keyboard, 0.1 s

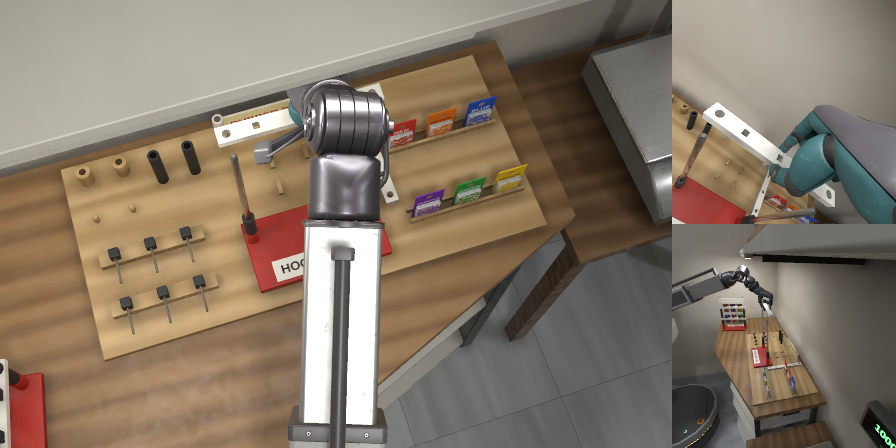R -38 965 532, -3 100 9, -31 -9 95, 2, tips 15 32 122, 16 64 122, 7 33 70, -8 29 64, -17 31 56. Camera 1324, 1 93 37, 100 -1 0

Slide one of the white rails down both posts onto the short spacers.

> x2
